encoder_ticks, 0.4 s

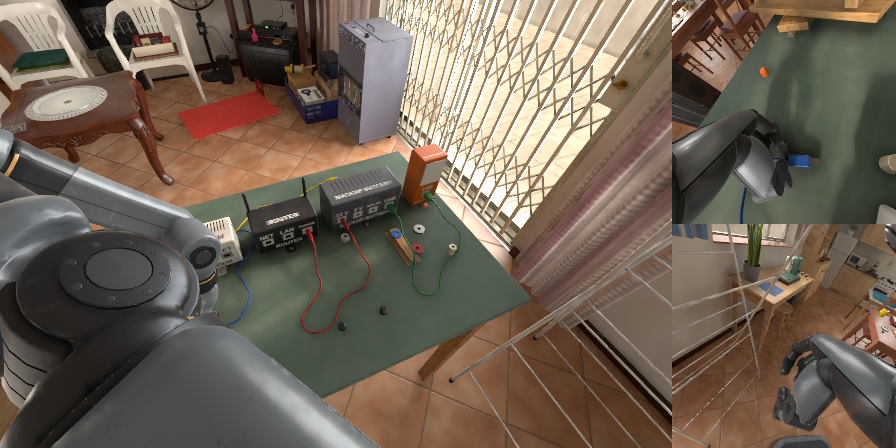R joints 92 85 -79 123 -92 115 -8, 414 -269 283, 28 -2 -96, -40 -91 -9, 7, tips 17 30 107, 25 63 109, 6 44 75, -13 40 67. L joints 60 119 -120 126 -93 48 35, 162 419 3, 27 21 -94, 88 35 33, 0, tips 16 -37 107, 24 -51 108, 6 -44 70, -13 -41 63. Torso joints 664. Base. Head 35 50. Camera 112 43 614, 53 37 -77, 57 -82 0
3093,3020,1145,3451,1000,3353,1957,7,17,30,107,25,63,109,6,44,75,-13,40,67,2726,3403,679,3477,991,2600,2452,0,16,-37,107,24,-51,108,6,-44,70,-13,-41,63,664,0,0,2048,2446,2618

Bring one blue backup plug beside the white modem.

3094,3018,1145,3449,1000,3354,1957,8,17,29,107,25,63,109,6,44,75,-13,40,66,2738,3322,719,3459,1005,2752,2521,1,19,-48,102,23,-42,102,6,-44,69,-13,-42,62,663,0,0,2048,2446,2618
